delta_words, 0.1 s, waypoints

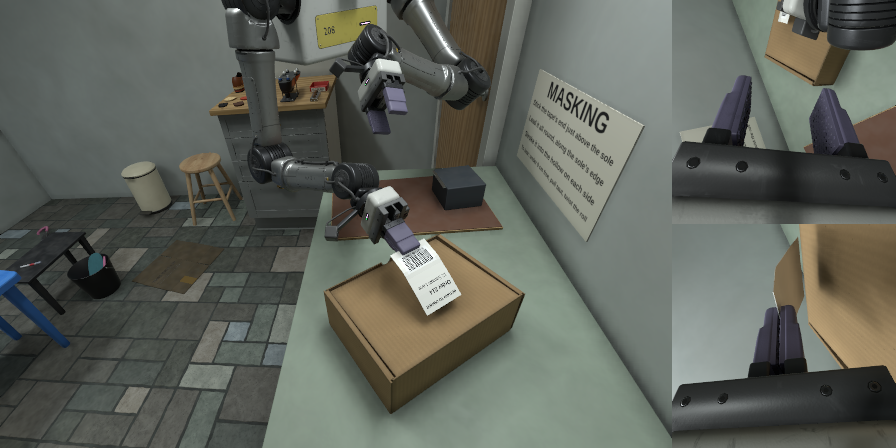R 89 379 423, 47 34 -82, -17 94 29, 0. L 84 224 632, 13 59 -80, -42 76 49, 54. Base. Camera 564, -6 60 80, 100 9 0

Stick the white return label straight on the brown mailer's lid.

R left 1 down 5 close 1 L right 0 tipaway 0 B500500500
